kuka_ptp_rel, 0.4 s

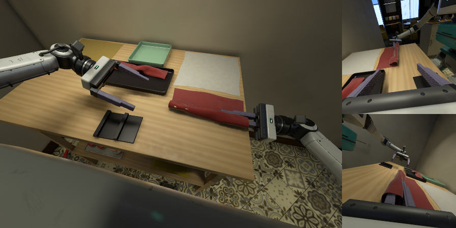R joints 32 43 -45 77 145 -71 67, 461 -100 20, -1 100 -3, 98 2 20, 16. L joints 68 72 -81 91 -28 67 -93, 442 216 81, 1 -91 -41, -100 -1 0, 128. Torso joints 314. Base. Head 14 54. Camera 141 18 423, 56 14 -81, 25 -97 0

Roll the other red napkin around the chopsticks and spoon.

R: PTP_REL {A1 -0.67, A2 -1.63, A3 1.71, A4 -1.98, A5 -0.21, A6 -1.55, A7 10.42}
R: GRIP(10.2)
L: PTP_REL {A1 0.06, A2 0.01, A3 0.01, A4 0.01, A5 0.00, A6 0.03, A7 0.07}
